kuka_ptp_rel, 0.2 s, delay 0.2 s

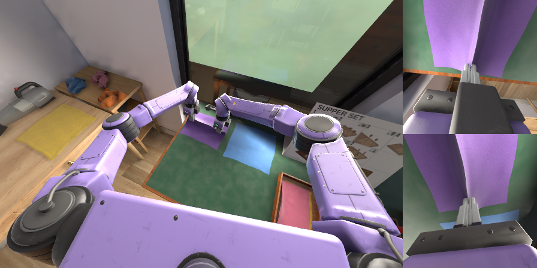R joints 87 8 67 65 75 80 -39, 557 -16 45, 0 0 -100, 95 -31 0, 2. L joints 68 22 103 60 40 100 78, 614 154 45, 0 0 -100, -95 31 0, 2. Torso joints 767. Base. Head 10 58. Camera 118 12 688, 52 9 -85, 17 -99 0

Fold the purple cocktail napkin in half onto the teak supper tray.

R: PTP_REL {A1 1.95, A2 0.60, A3 0.43, A4 1.23, A5 0.53, A6 1.60, A7 -0.42}
R: GRIP(3.1)
L: PTP_REL {A1 1.75, A2 0.57, A3 -0.25, A4 1.14, A5 0.37, A6 1.93, A7 -0.38}
L: GRIP(3.0)
